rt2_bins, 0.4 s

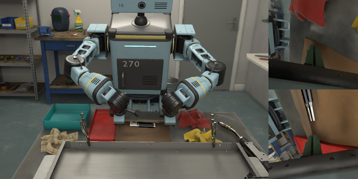R 434 -86 40, -64 -1 -77, 77 -1 -64, 3. L 433 140 41, -64 0 -77, 77 0 -64, 2. Base. Camera 1607 13 659, -93 -3 -36, -3 100 1

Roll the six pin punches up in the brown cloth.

0 128 128 128 128 128 128 204 128 128 128 128 128 128 203 128 128 128
